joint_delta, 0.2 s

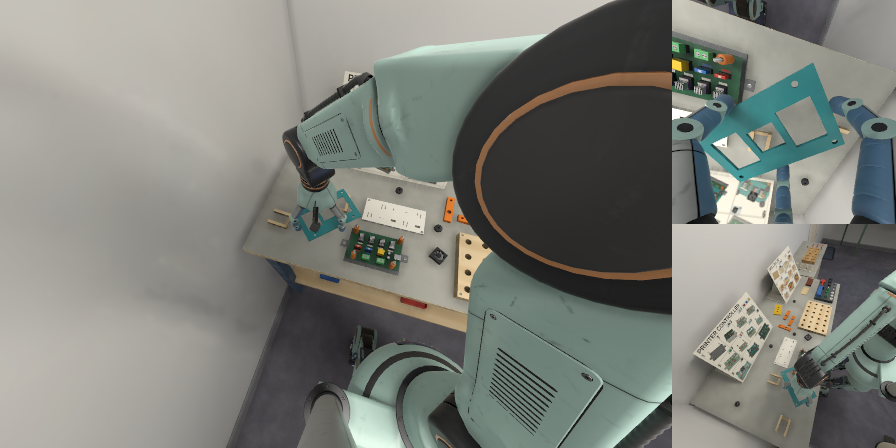R joints -49 22 107 -7 46 -23, 303 352 140, 0 1 -100, 24 97 1, 115, tips 0 -69 147, 56 31 147, -56 31 147. Torso joints 288. Base. Camera 33 228 669, 44 13 -89, 28 -96 0

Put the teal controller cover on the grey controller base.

R547450579495470620485t500504501i497498500m504496500 B500500500
